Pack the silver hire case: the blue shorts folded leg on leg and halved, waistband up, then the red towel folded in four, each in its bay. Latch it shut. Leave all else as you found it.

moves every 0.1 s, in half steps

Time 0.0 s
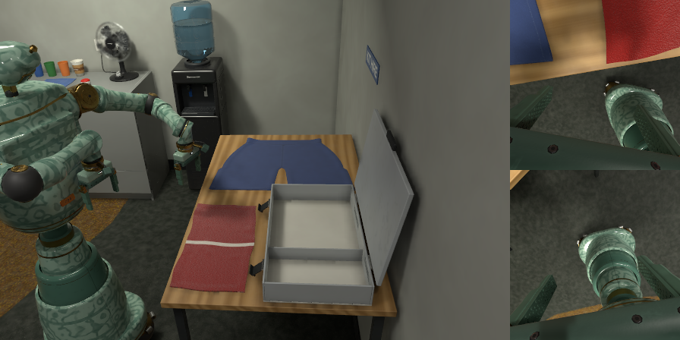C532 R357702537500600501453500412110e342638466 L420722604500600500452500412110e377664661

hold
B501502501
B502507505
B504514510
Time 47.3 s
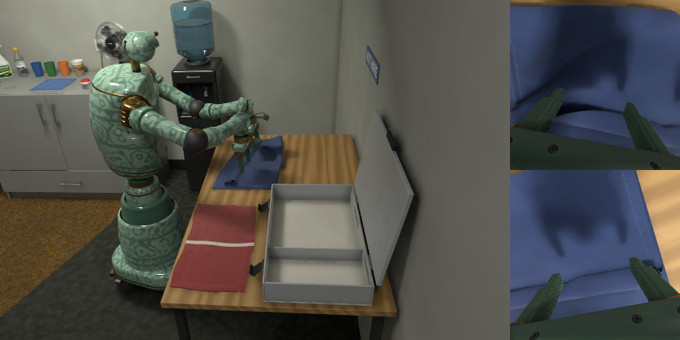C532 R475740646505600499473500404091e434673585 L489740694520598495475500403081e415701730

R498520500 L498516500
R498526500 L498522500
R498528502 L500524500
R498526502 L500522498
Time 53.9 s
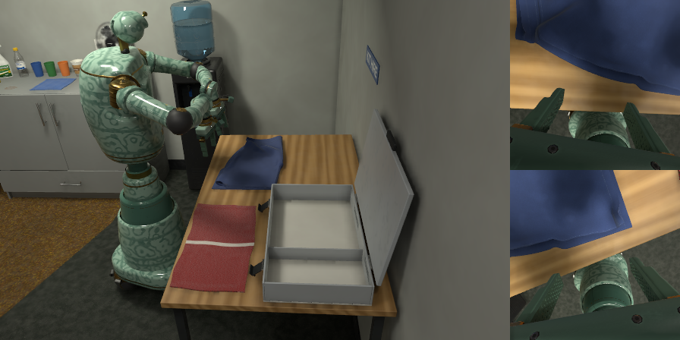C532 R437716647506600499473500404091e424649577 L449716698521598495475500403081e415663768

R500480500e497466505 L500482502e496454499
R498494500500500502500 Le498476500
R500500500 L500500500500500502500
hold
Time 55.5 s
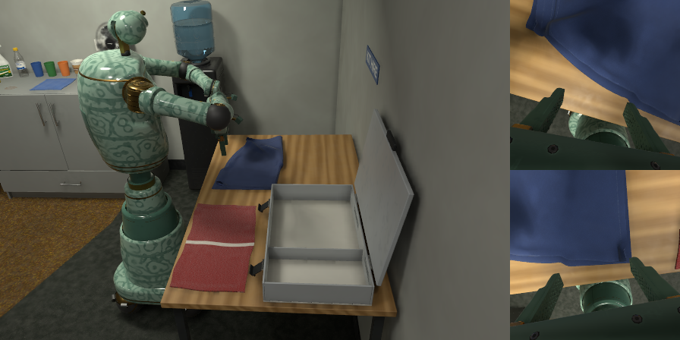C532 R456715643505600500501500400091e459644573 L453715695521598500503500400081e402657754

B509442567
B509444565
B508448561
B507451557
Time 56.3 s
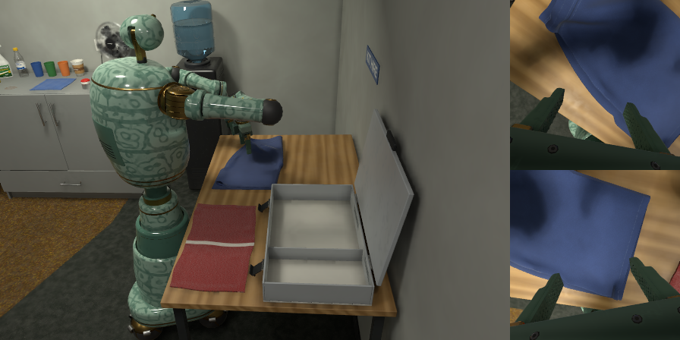C532 R478715645504600502531500405091e503644579 L460715693519598507533500406081e392657733

B501489513
hold
hold
hold
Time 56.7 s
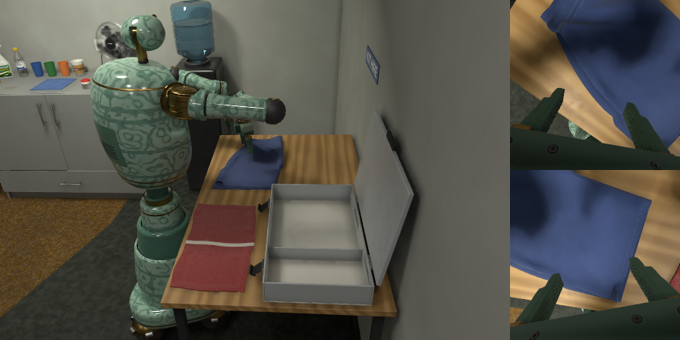C532 R478715645505600502533500406091e506644580 L459715693519598507535500406081e392657732

hold
hold
R515502507500504500497 L499506496500504502500
R531504517500508500496 L500516492500508502497
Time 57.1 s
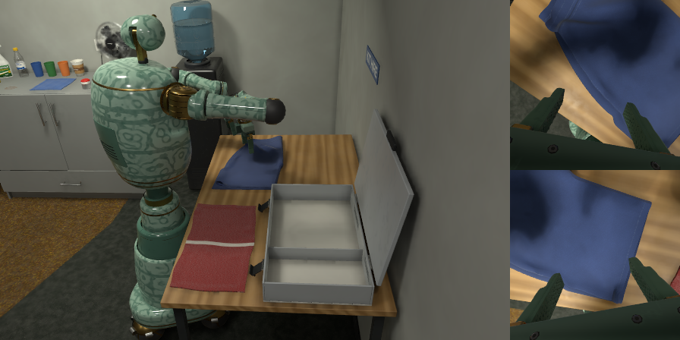C532 R480715646505600502532500405089e506644580 L460715693519598507534500406081e392657732

R540506523500510500500 L503522488499510504500
R544508524500510500500 L503522486501512504500
R547512527500512502500 L501526486501512506500
R546516531500514500496 L500528484499514506500
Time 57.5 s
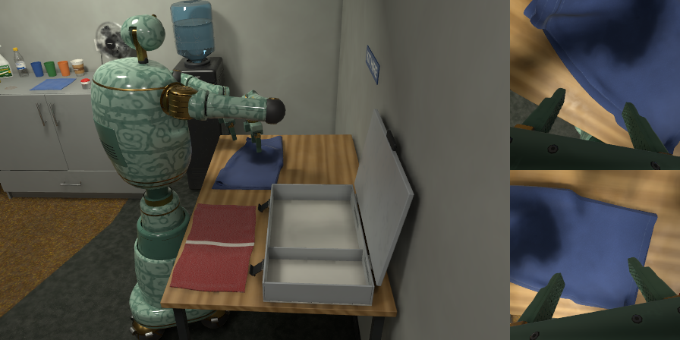C532 R490718652504600501523500403083e506645583 L460721690515599505524501403078e394660729

R545520535502514500500 L502530484499514506500
R545522535502516500497 L502530484499514504497
R545524537500516500500 L502530482499516506500
R541526538500516500500 L502530482501516506500
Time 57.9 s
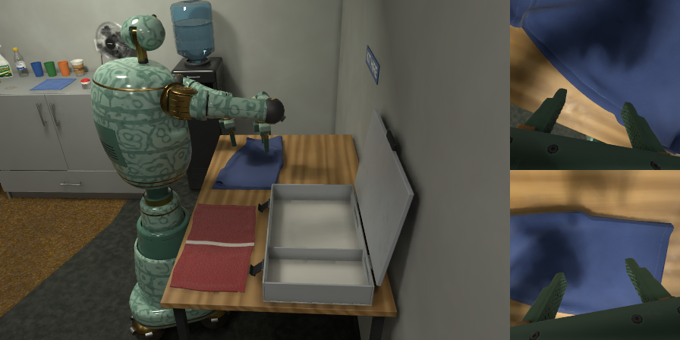C532 R500723660503600500511500401080e506648589 L461728687511599502513501401075e395664725

R536530539500514500500 L502532482501516506500
R534532541502514498496 L502532484499514506500
R530534540502514498500 L502528484499514504500
R526536537500512498500 L502528484501514504497
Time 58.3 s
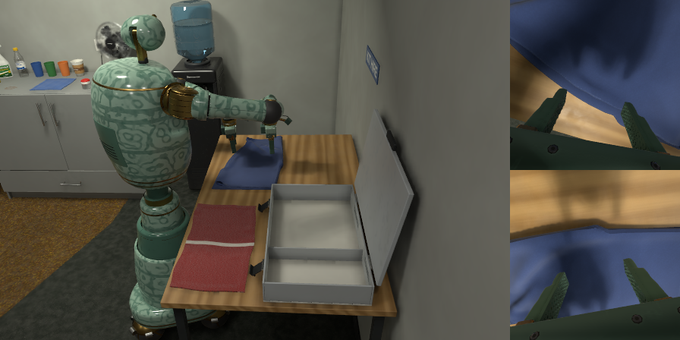C532 R507730668503600500501500400076e504652598 L461735683508600501502501400073e398668721

R523536536500510498500 L502526484501514504500
R517536533500510500496 L501524486499512506500
R514534530502510500500 L501522488499510504500
R510530527502508498500 L500518490500508502500
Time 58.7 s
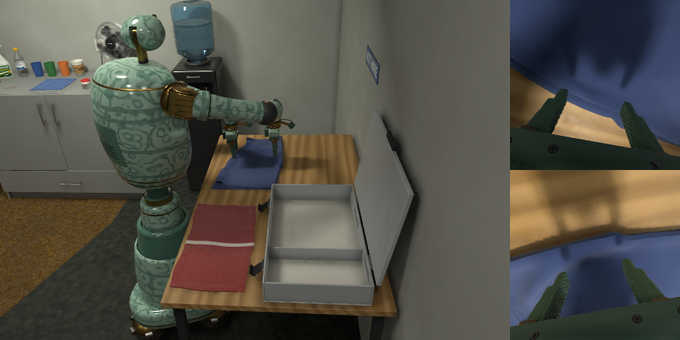C532 R511738675502600499493500400072e500657607 L462740680504600500494500400072e400670717

R507518516 L499510494500506502500
R501504504500502498500
hold
hold
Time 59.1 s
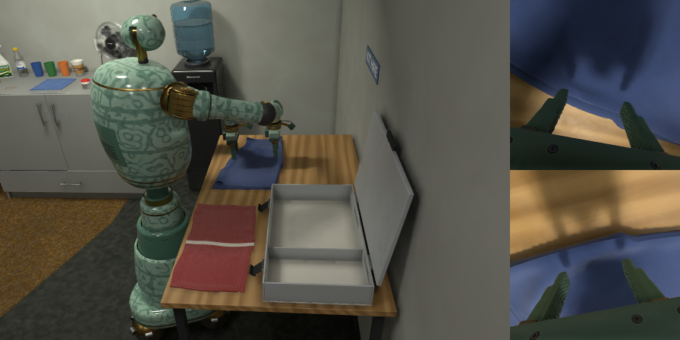C532 R511739676504600500492500400072e499659609 L462741680503600500492500400072e400671716

L500498500
hold
R500500502
R502500502
hold
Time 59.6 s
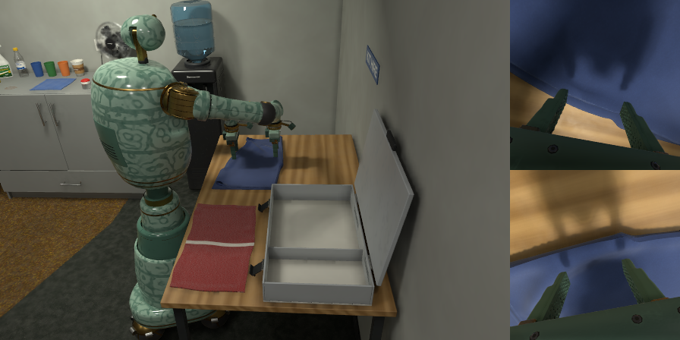C532 R512740676504600500492500400072e499659609 L462741680503600500492500400072e400671716

L500500502
hold
hold
R500506500 L500506498
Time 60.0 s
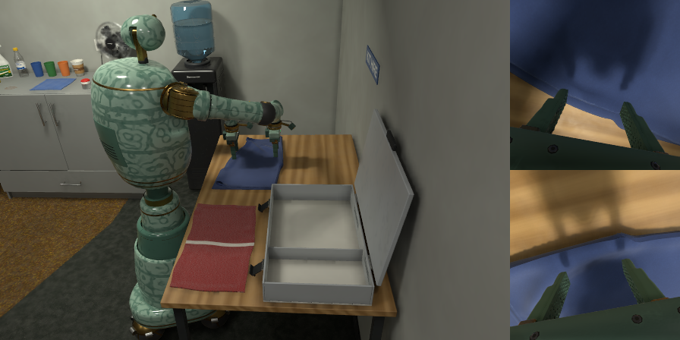C532 R512740677504600500492500400072e499659610 L462741680503600500492500400072e400671716

R500514500 L500512498
R500522498 L498518498
R500524498 L498520500
R502526500 L500522500
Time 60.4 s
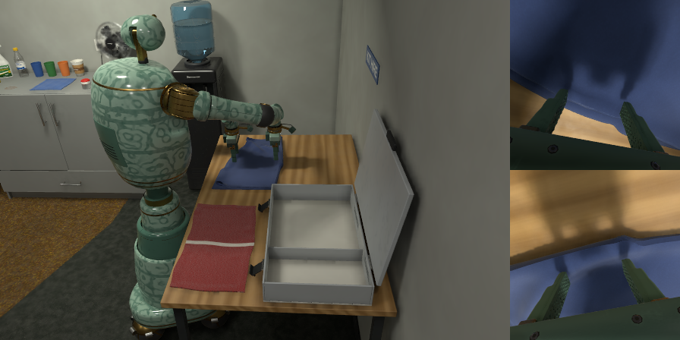C532 R512744676503600500492500400072e497661610 L462745680503600500492500400072e400673714

R502526500 L500522500
R500526500 L500522498
R500524500 L500520498
R500522498 L500518498
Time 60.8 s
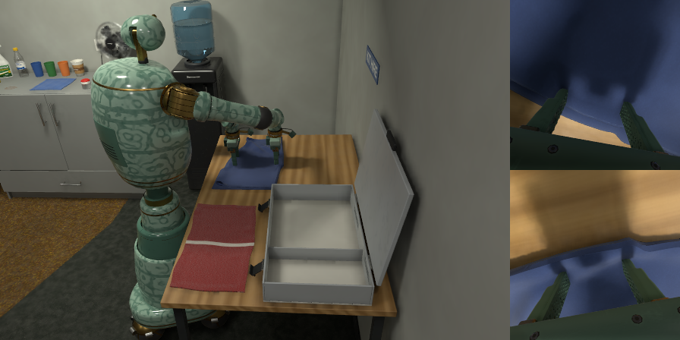C532 R512750676503600500492500400072e495664612 L462750680503600500492500400072e400675712

R500518498 L500516500
R500510500
hold
L500504500
hold
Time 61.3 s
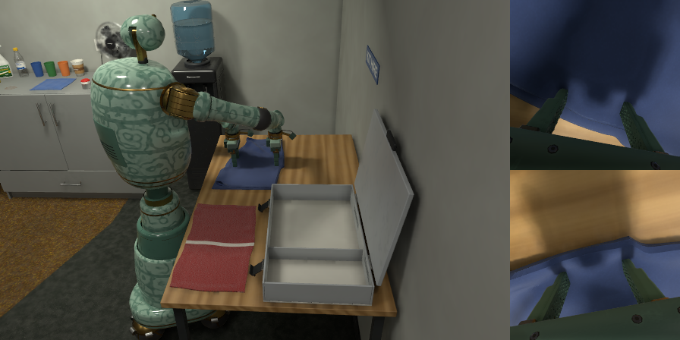C532 R512752676504600500492500400072e495666613 L462751680503600500492500400072e399676711

R498504500500500500490 L500502500500500500490
hold
hold
hold
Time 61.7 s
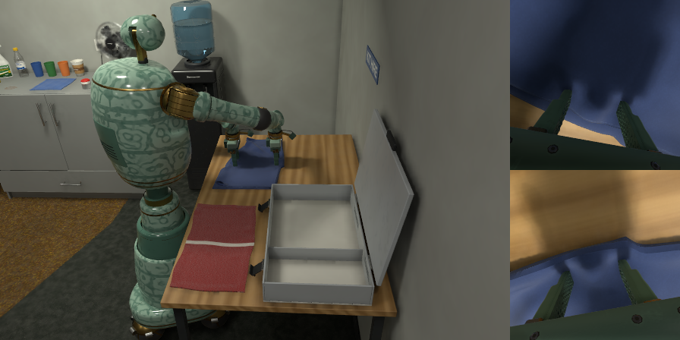C532 R512752676504600500492500400062e495666613 L462751680503600499491500400062e399676711

R500502500500500500490 L500502500502498500490
hold
L500502502500500500500
hold
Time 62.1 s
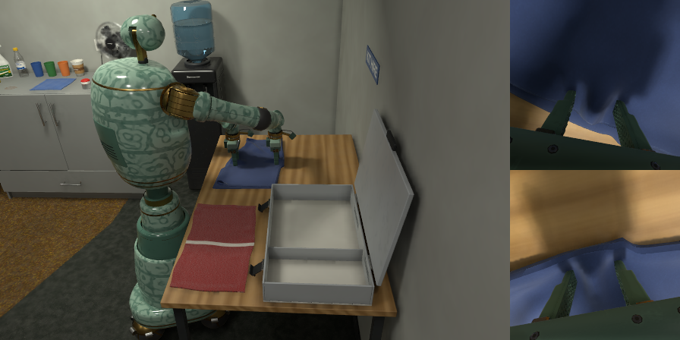C532 R512752676504600500492500400052e494666613 L462751680503600500492500400052e400676711

R500504498500500500490 L498504500500500500490
hold
L500502502
hold
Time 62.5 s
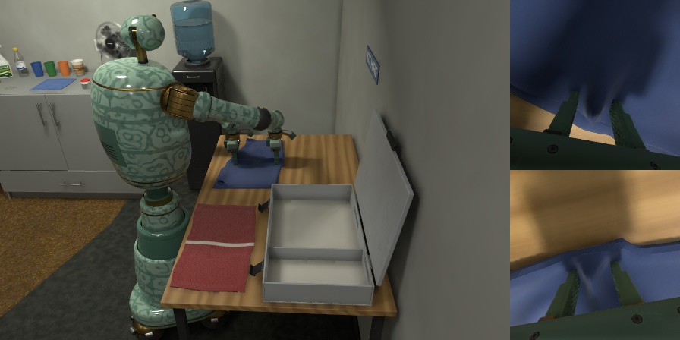C532 R512752676504600500492500400042e495666613 L462751680503600500492500400042e400676711

R500502498500500500490 L500502502500500500490
hold
R500504500500500500497
hold
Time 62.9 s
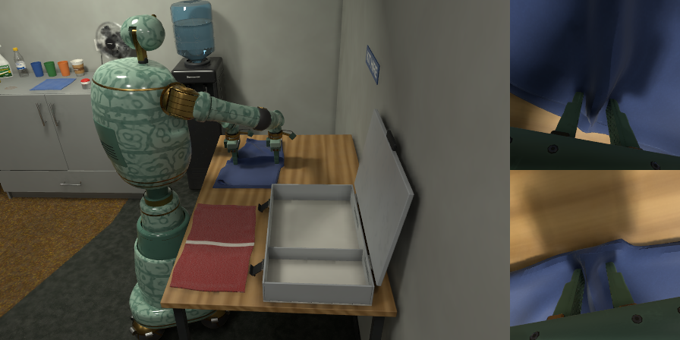C532 R512752676504600500492500400030e495666613 L462751680504600499492500400032e399676711

R498502500500500500492 L498504500500498500490
hold
hold
hold
R500504500500500500490 L500504500500500500490
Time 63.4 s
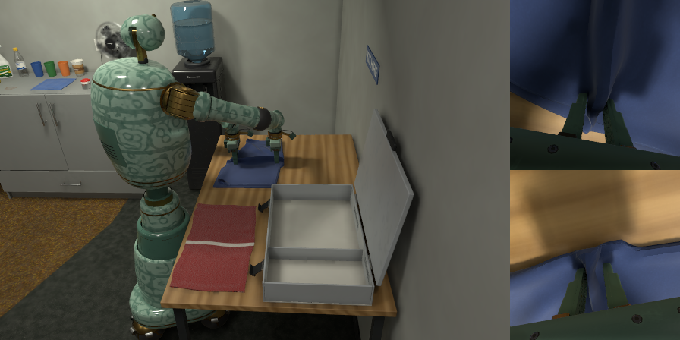C532 R512752676504600500492500400023e495665613 L462751680504600500492500400023e399676711

hold
R498504498500500500497 L500504502500500500497
hold
R500504498500500500495 L498504502500500500493
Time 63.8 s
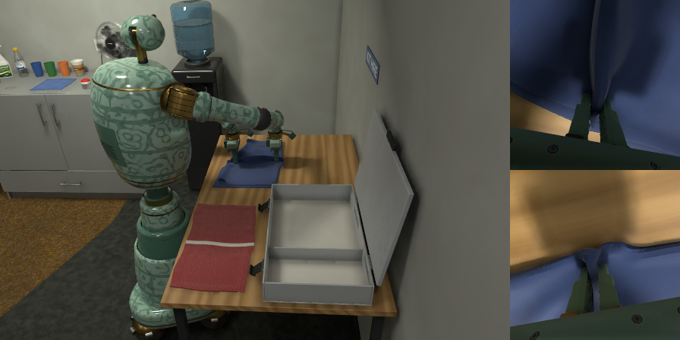C532 R512752676504600500492500400011e495666613 L462751680504600500492500400013e399676711

R500504498500500500495 L498504502500500500493
L498504500500500500495
L498504500500500500495
hold
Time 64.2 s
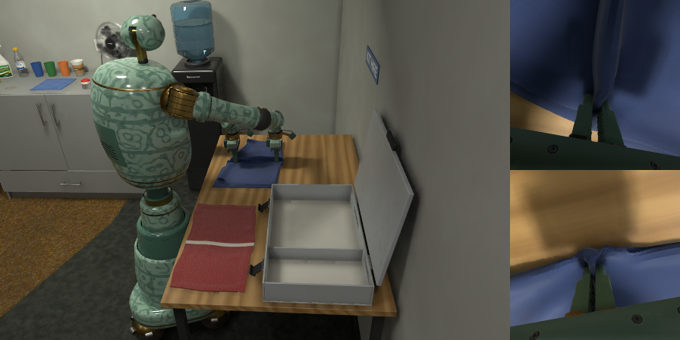C532 R512752677504600500492501400004e495666613 L462751680504600500492500400009e399676712

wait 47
R500492498 L500494502
R500480498 L498482502
R500468498 L498470502
R498462498 L498464500
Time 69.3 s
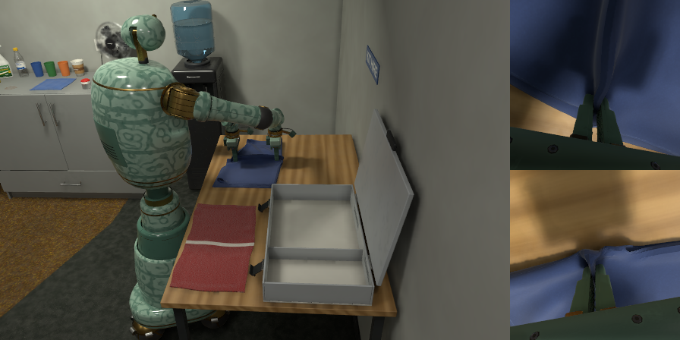C532 R512748676504600500492501400004e496663611 L462748680504600499492500400007e399675713

R498458498 L500460500
R500456500 L500458500
R500456500 L500458502
R500456500 L500458502
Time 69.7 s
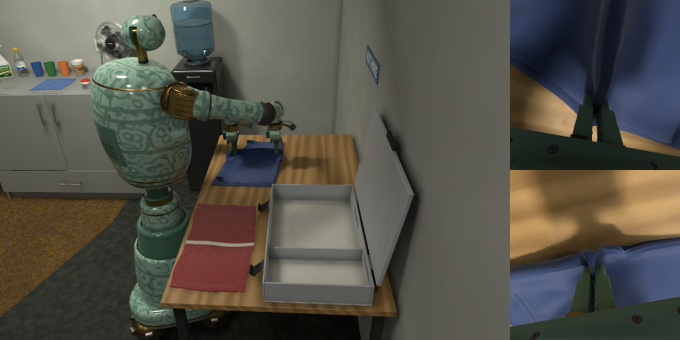C532 R512739676504600500492501400004e499658609 L462739680504600500492500400007e400671716

R500458500 L498460500
R500460498 L498462500
R498466500 L498466500
R498472500e503492495 L500472500
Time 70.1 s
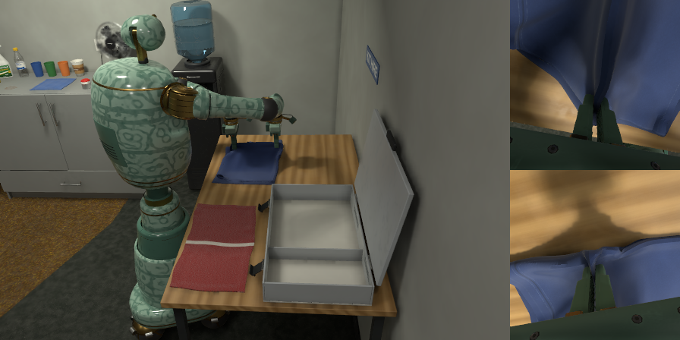C532 R513732676504600500492501400004e501653608 L462732680504600499492500400007e401666719

R500484500 L500484500
R500494498
L498498500502500500500
hold
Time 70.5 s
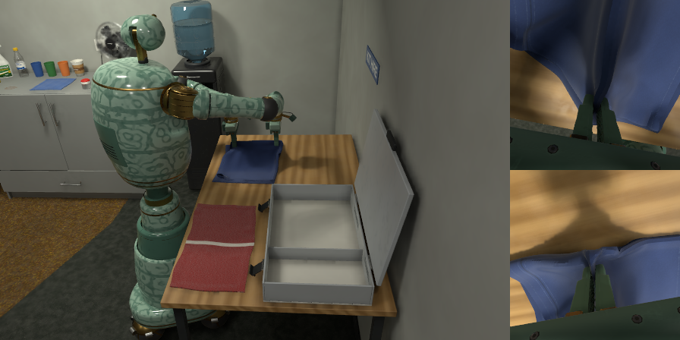C532 R512729676504600500492500400004e501653607 L462729680504600500492500400007e401665719

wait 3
L498500500
hold
L498500500
hold
hold
R498484500 L500486500
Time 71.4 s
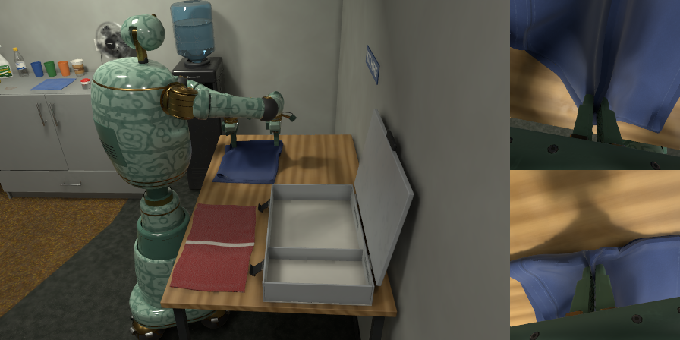C532 R512729676504600500492500400004e501653607 L462729680504600500492500400007e401665719

R498470498 L500470500
R500460498 L498462500
R498460500 L498460500
R500456500 L498456500
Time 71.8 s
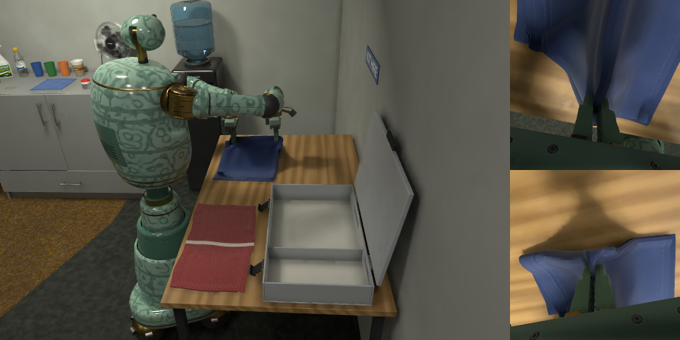C532 R512722676504600500492501400004e502649606 L462722680504600500492500400007e402661721

R498454500 L500454500
R498450500 L498452500
R498448498 L498448500
R498446498 L498446500
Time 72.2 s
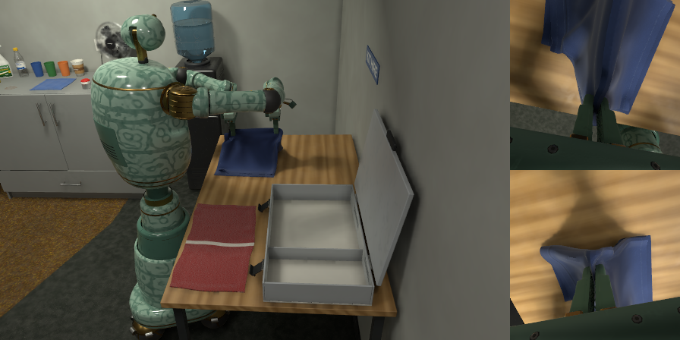C532 R512712676504600500492500400004e504643605 L462712680504600500492500400007e403654723

R500444500 L498446500
R498442500 L498442500
R498440498500502500500 L499438504
R497436497502506500500 L496436507502506500500
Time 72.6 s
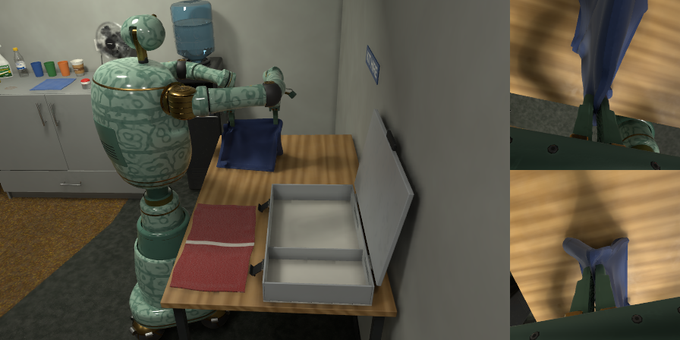C532 R512700676504600500491501400004e504636604 L462700680504600500492500400007e404645724

R493432496504510501500 L495434513504510501500
R489434493504514499500 L494436519506514501500e496460509
R487440493504516499500 L493440523508516500500e494466509
R487450493506518499500 L493448523508518500500
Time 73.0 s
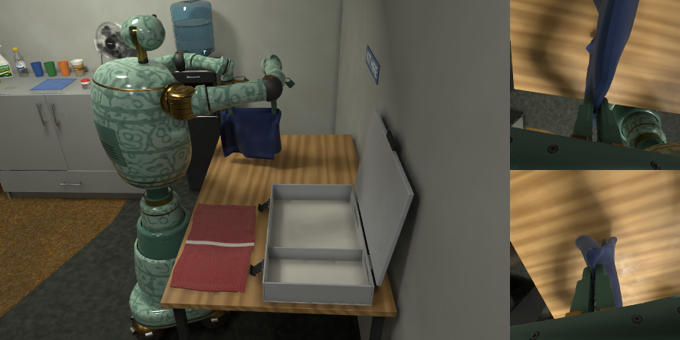C532 R511686675504600503482504402004e505630601 L461687684504600503482504402007e403637726

R485456494506518499500 L492456525506518499500
R481464492507520497500 L491464529506520499500
R479466493507522497500 L491466531509522498500
R475470492507524497500 L490468533509524498500
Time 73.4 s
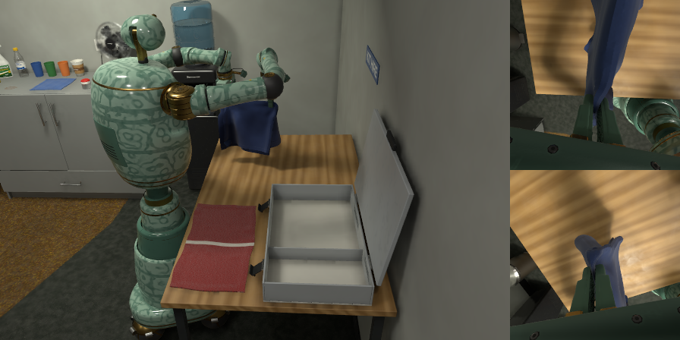C532 R507678674506599508468510406004e506627597 L459678690506600508468509406007e400632729

R473470494507524497500 L490470533509526498500
R469474493507526495500e502504492 L490474535509526496500
R466476494509526496500e502506492 L490478537509526496500
R466482494507526495500e501502494 L490480537509526496500
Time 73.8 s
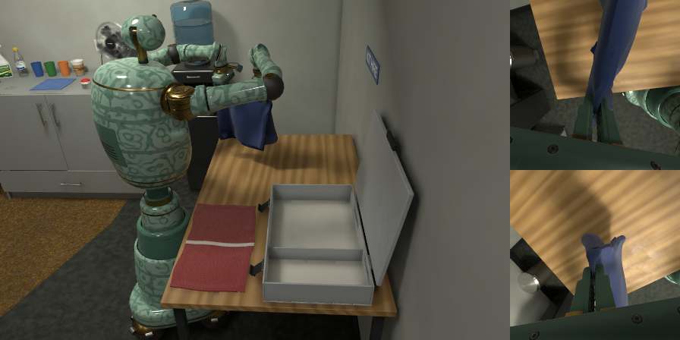C532 R501673673511599512451516414004e506627594 L457673698511599512451516414007e395631733

R466486494507526495500e500496502 L490484533509526496500
R466490496508526494500e499498504 L492488533507526495500
R466490496508526494500e499498506 L492490533507526495500
R466492498505524495500e497494514 L493492529508524494500
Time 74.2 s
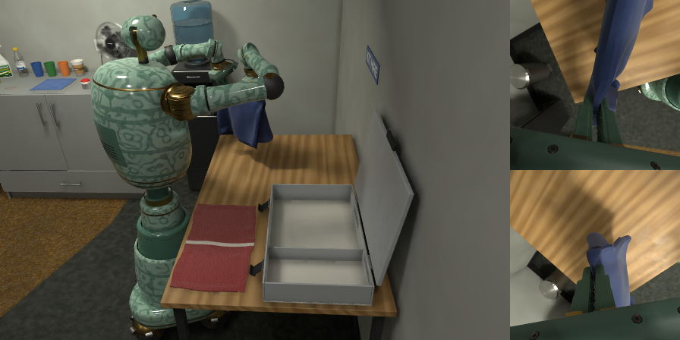C532 R494670672518597515436523427004e506627595 L456670705517597515436522427007e390633737

R467498499503522497500 L495496523505522495500
R480498499503514497500 L496498516503514497500
L499498506502504498500
hold
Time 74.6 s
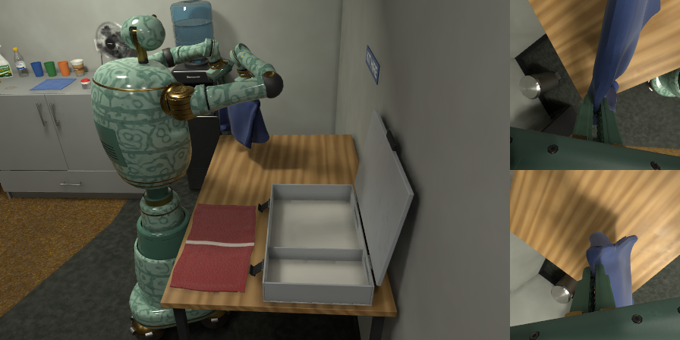C532 R489670672522596515429526434004e505626597 L455670709521596515429526434007e387636739

hold
hold
hold
hold
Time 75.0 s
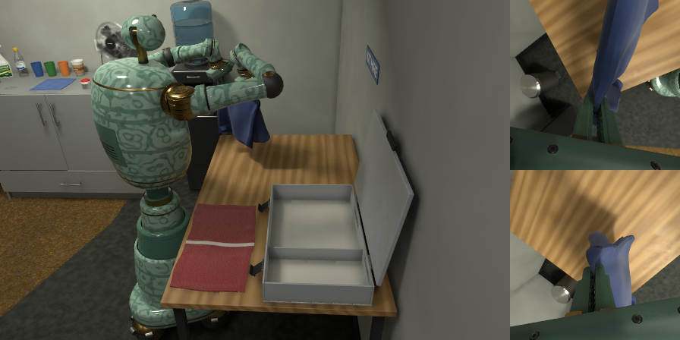C532 R490670672521596515429526434004e505626597 L455670708521596516430526434007e387636739

B500499499
B499496493
B498492483
B496487472
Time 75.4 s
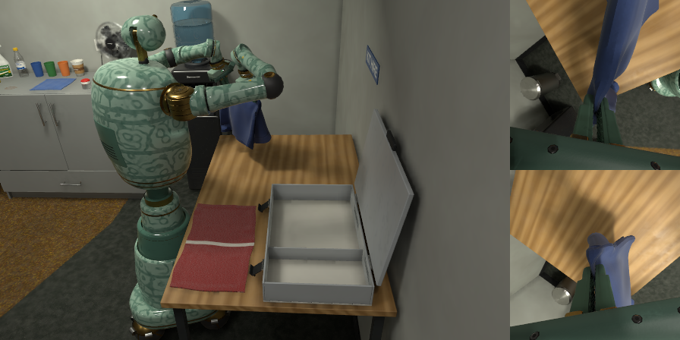C532 R491670670522597515428526435004e506626592 L457670707521596515429526435007e390636737

L501498494 B495481461
B494477451
B492473442
B490469434
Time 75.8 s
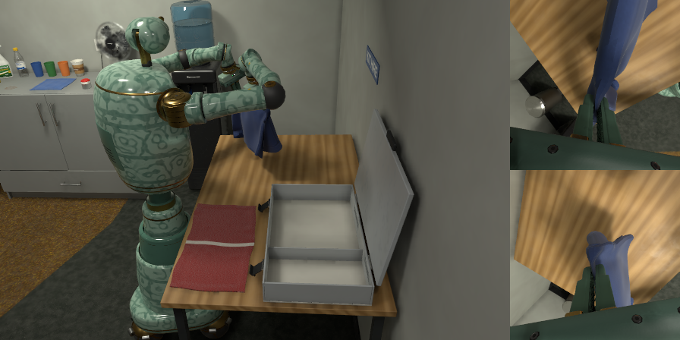C532 R502670643524597511420526446004e505626566 L473670685523597512420526446007e411636726

B489466428
B489465424
B488463421
B488462419
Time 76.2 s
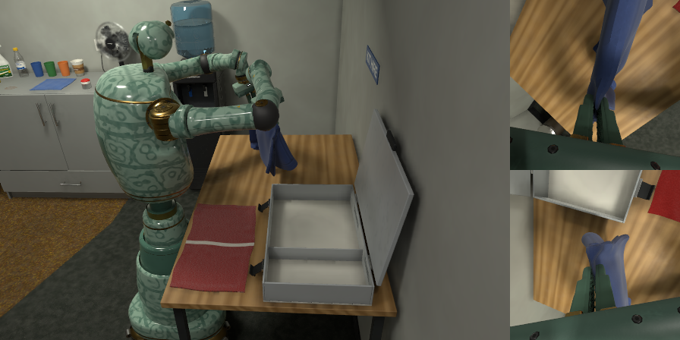C532 R510670601525597506410526466004e496626525 L492670648525597506410526465007e440636701

B488462419
B488464421
B489465425
B490467430
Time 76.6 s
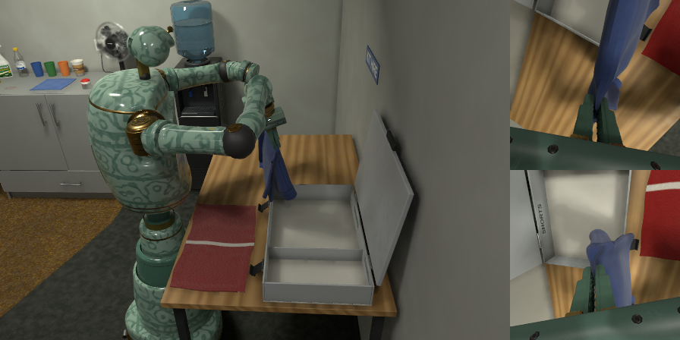C532 R509670560526597501405526485004e478626485 L501670610526597501405526485007e463636670

B491470436
B492474444
B493478453
B495483464
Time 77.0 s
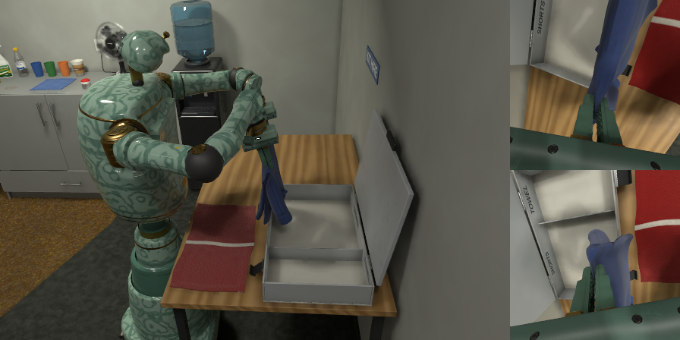C532 R500670523526596496404526504004e458626460 L502670574526597496404526503007e476636644

B497488474
B498493485
hold
hold
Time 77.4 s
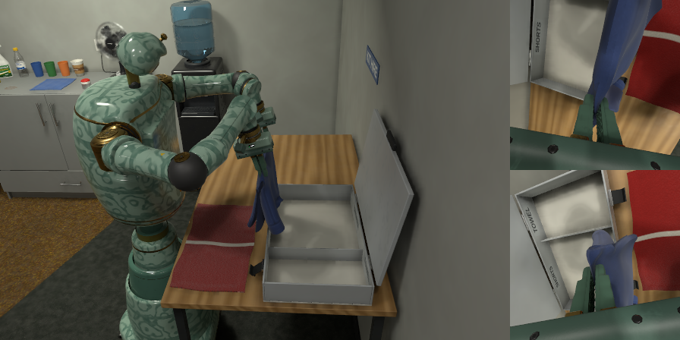C532 R497670514526596494404526509004e452626453 L501670564526596495404526508007e478636636

hold
hold
hold
hold
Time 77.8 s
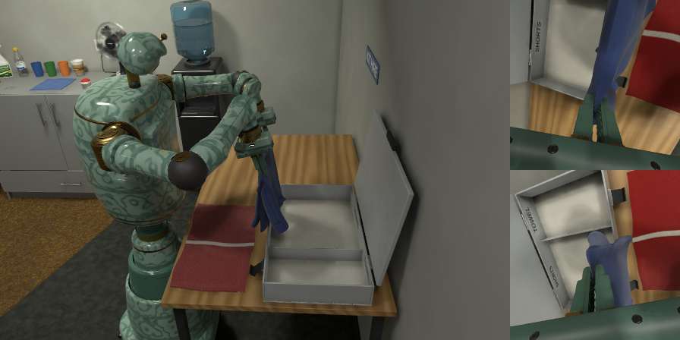C532 R497670515526596494404526509004e452626453 L501670565526596495404526508007e478636636

hold
hold
hold
hold
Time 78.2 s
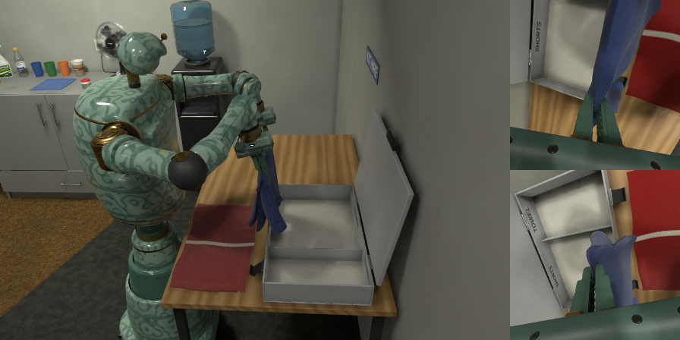C532 R497670515526596494404526509004e452626453 L501670565526596495404526508007e478636636

hold
hold
hold
hold
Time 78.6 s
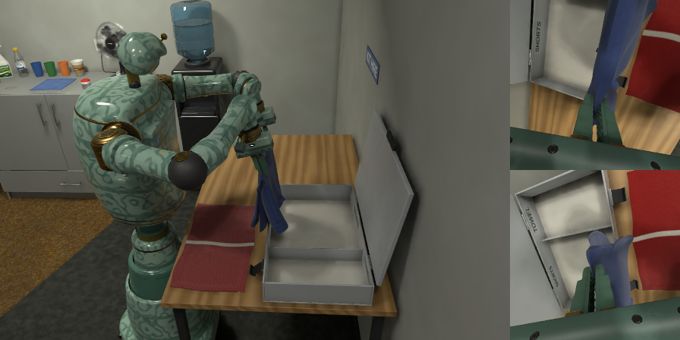C532 R497670515526596494404526509004e452626453 L501670565526596495404526508007e478636636

hold
hold
hold
hold
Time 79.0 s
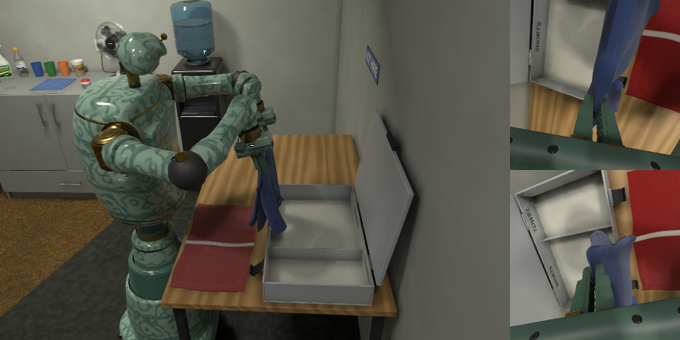C532 R497670515526596494404526509004e452626453 L501670565526596495404526508007e478636636

hold
hold
hold
hold
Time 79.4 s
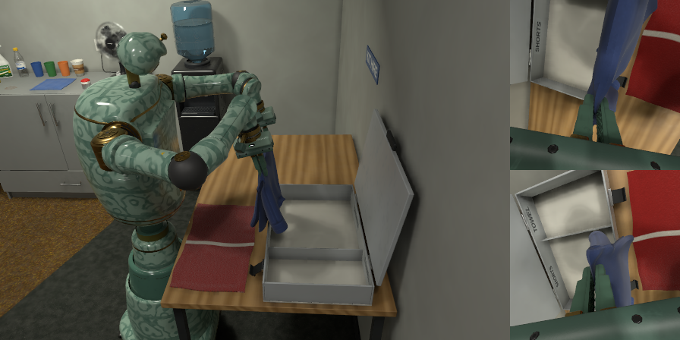C532 R497670515526596494404526509004e452626453 L501670565526596495404526508007e478636636

hold
hold
hold
hold
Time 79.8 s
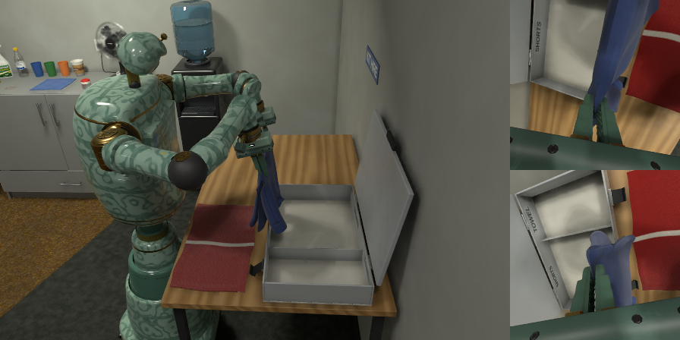C532 R497670515526596494404526509004e452626453 L501670565526596495404526508007e478636636

hold
hold
hold
hold
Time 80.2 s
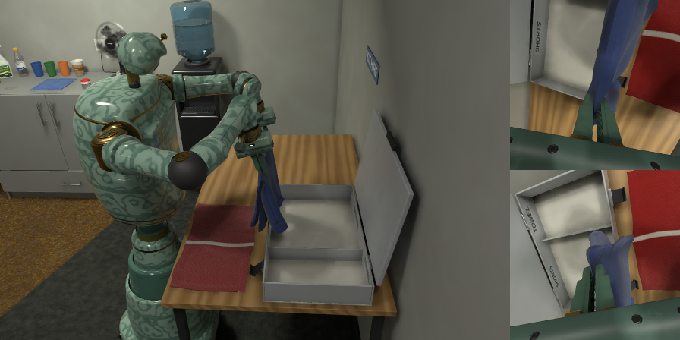C532 R497670515526596494404526509004e452626453 L501670565526596495404526508007e478636636

hold
hold
hold
hold
